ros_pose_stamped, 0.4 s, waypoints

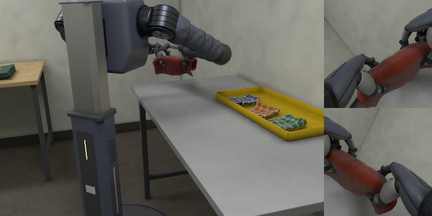R 691 -38 154, 45 23 -86, 87 12 48, 44, tips 17 13 125, 24 73 126, 7 71 125, -10 43 56, -22 42 51. L 688 90 154, 45 -21 -87, -88 8 -47, 44, tips 14 -16 125, 24 -76 125, 7 -74 125, -10 -43 56, -22 -42 51. Base. Camera -1070 -819 530, 83 45 -32, 46 -89 -4
right_pose: {position: {x: 0.6910, y: -0.0384, z: 0.1541}, orientation: {x: 0.618, y: 0.742, z: 0.240, w: 0.102}}
right_gripper: {position: 0.0443}
right_thumb: {thumb_x: 0.0169, thumb_y: 0.0127, thumb_z: 0.1246}
right_index: {index_x: 0.0242, index_y: 0.0732, index_z: 0.1255}
right_middle: {middle_x: 0.0068, middle_y: 0.0707, middle_z: 0.1249}
right_ring: {ring_x: -0.0101, ring_y: 0.0426, ring_z: 0.0559}
right_little: {little_x: -0.0218, little_y: 0.0417, little_z: 0.0511}
left_pose: {position: {x: 0.6885, y: 0.0898, z: 0.1540}, orientation: {x: -0.635, y: 0.729, z: -0.234, w: 0.105}}
left_gripper: {position: 0.0444}
left_thumb: {thumb_x: 0.0136, thumb_y: -0.0156, thumb_z: 0.1246}
left_index: {index_x: 0.0238, index_y: -0.0759, index_z: 0.1254}
left_middle: {middle_x: 0.0065, middle_y: -0.0741, middle_z: 0.1248}
left_ring: {ring_x: -0.0100, ring_y: -0.0429, ring_z: 0.0558}
left_little: {little_x: -0.0218, little_y: -0.0418, little_z: 0.0509}
base: {forward: 0.0000, left: 0.0000, turn_left: 0.000}

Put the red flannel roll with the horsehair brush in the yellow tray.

right_pose: {position: {x: 0.6911, y: -0.0391, z: 0.1548}, orientation: {x: 0.618, y: 0.742, z: 0.239, w: 0.102}}
right_gripper: {position: 0.0295}
right_thumb: {thumb_x: 0.0170, thumb_y: 0.0385, thumb_z: 0.1196}
right_index: {index_x: 0.0230, index_y: 0.0623, index_z: 0.1233}
right_middle: {middle_x: 0.0062, middle_y: 0.0593, middle_z: 0.1213}
right_ring: {ring_x: -0.0102, ring_y: 0.0428, ring_z: 0.0555}
right_little: {little_x: -0.0214, little_y: 0.0417, little_z: 0.0513}
left_pose: {position: {x: 0.6876, y: 0.0907, z: 0.1548}, orientation: {x: -0.635, y: 0.728, z: -0.234, w: 0.105}}
left_gripper: {position: 0.0294}
left_thumb: {thumb_x: 0.0164, thumb_y: -0.0409, thumb_z: 0.1195}
left_index: {index_x: 0.0226, index_y: -0.0641, index_z: 0.1234}
left_middle: {middle_x: 0.0060, middle_y: -0.0639, middle_z: 0.1221}
left_ring: {ring_x: -0.0104, ring_y: -0.0429, ring_z: 0.0557}
left_little: {little_x: -0.0212, little_y: -0.0410, little_z: 0.0515}
base: {forward: 0.0014, left: 0.0000, turn_left: -0.024}
